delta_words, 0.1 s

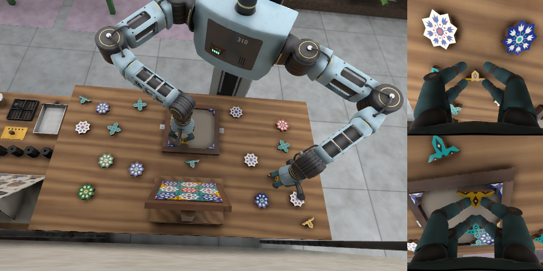R -17 842 387, 0 100 1, -99 0 14, 12, tips 19 -13 130, 19 15 131, -19 7 130, -19 -4 130. L 372 849 207, 0 100 1, -99 0 -13, 27, tips 19 21 131, 19 -22 131, -19 -22 131, -19 21 131. Base. Camera 897, 7 91 42, 100 -8 0

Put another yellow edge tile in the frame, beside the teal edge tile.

R right 5 down 4 near 2 ccw 6 close 12t500510496i500486494m500485493r500515492 L right 0 close 1i500500501m500500500r500500500 B500500500
